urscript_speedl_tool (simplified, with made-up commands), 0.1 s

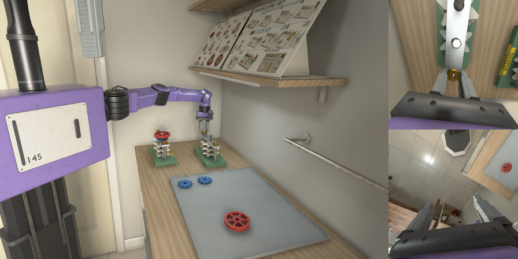R -148 -9 240, 0 100 0, 55 0 84, 94. L 64 433 1330, 0 100 0, -99 0 -17, 29. Base. Camera 572, 0 30 95, 100 -1 0

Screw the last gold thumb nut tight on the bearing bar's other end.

right: speedl(in_tool([0.000, 0.000, 0.000, 0.00, 0.00, 0.00]), a=5)
right: rq_move(0)
left: speedl(in_tool([0.000, 0.000, 0.000, 0.00, 0.00, 0.00]), a=5)
left: rq_move(135)
set_base([0.000, 0.000, 0.00])
